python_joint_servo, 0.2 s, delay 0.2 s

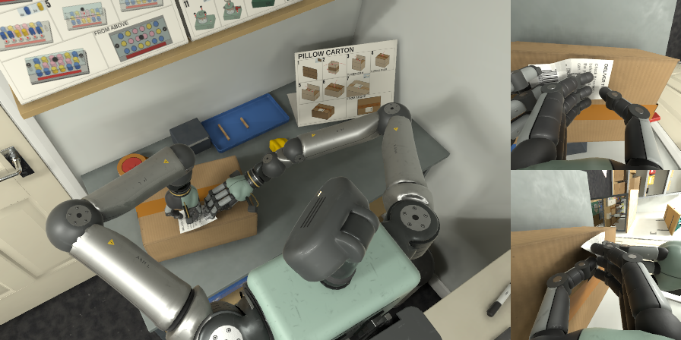R joints 87 40 -106 116 -15 5 76, 465 95 184, 4 88 -47, 2 47 88, 0, tips 0 -7 144, 23 2 145, 0 7 147, -23 2 145. L joints 120 32 -119 113 -72 17 65, 490 173 180, 2 6 -100, 22 97 6, 10, tips 0 14 145, 23 -13 147, 0 -13 147, -23 -13 146. Torso joints 738. Camera -99 259 1258, 49 -27 -83, -48 -88 1
right.servo_j([1.523, 0.695, -1.852, 2.033, -0.254, 0.094, 1.323])
right.gripper.move(0.000)
right.move_thumb(0.000, -0.007, 0.144)
right.move_index(0.023, 0.002, 0.145)
right.move_middle(0.000, 0.007, 0.147)
right.move_ring(-0.023, 0.002, 0.145)
left.servo_j([2.098, 0.555, -2.082, 1.980, -1.251, 0.289, 1.137])
left.gripper.move(0.010)
left.move_thumb(0.000, 0.014, 0.145)
left.move_index(0.023, -0.013, 0.147)
left.move_middle(0.000, -0.013, 0.147)
left.move_ring(-0.023, -0.013, 0.146)
torso.move(0.738)

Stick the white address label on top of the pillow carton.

right.servo_j([1.523, 0.692, -1.852, 2.029, -0.255, 0.095, 1.323])
right.move_thumb(0.000, -0.002, 0.142)
right.move_index(0.023, 0.000, 0.144)
right.move_middle(0.000, -0.004, 0.142)
left.servo_j([2.055, 0.549, -2.093, 1.974, -1.229, 0.248, 1.141])
left.move_middle(0.000, -0.014, 0.146)
left.move_ring(-0.023, -0.014, 0.146)
